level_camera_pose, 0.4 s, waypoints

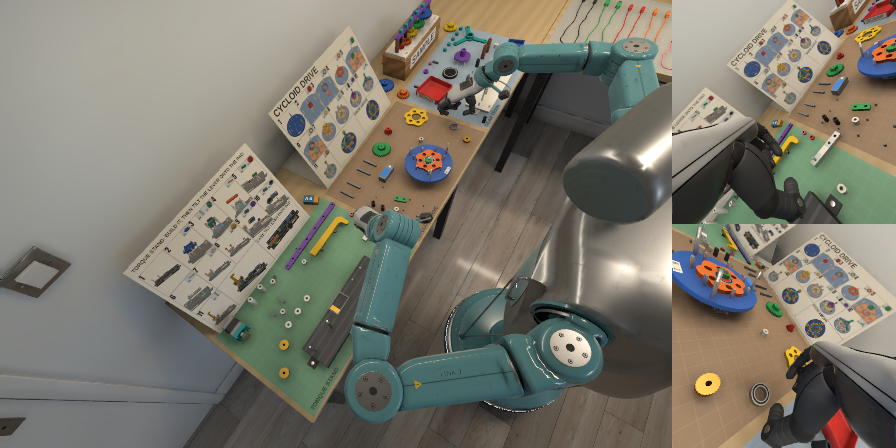R 285 878 858, 0 100 0, -99 0 11, 26, tips 16 19 107, 16 75 108, 6 44 75. L -13 792 392, 0 100 0, 62 0 -78, 22, tips 17 -21 107, 17 -72 108, 6 -43 75. Base. Camera 916, -11 87 47, 99 13 0
R571719465500600500401500511026t500500500i500500500m500500500 L497698348500600500562500422022t500500500i500500500m500500500 B500500500

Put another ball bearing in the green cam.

R571730461500600500401500511026t499500500m500500499 Lt499500500m500500499
